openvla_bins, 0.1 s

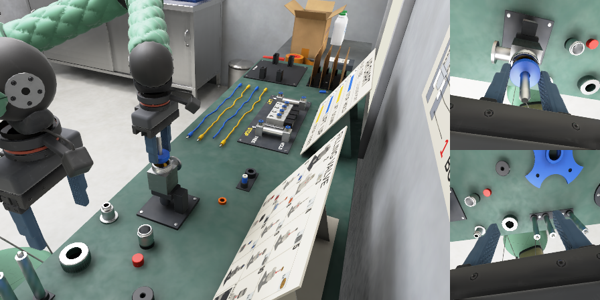R -237 97 464, -3 83 56, -31 52 -79, 79. L -151 5 748, -3 83 56, -42 50 -76, 41. Camera 1378, 3 -83 -56

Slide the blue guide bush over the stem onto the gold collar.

128 128 128 128 128 128 182 128 131 130 128 128 128 73
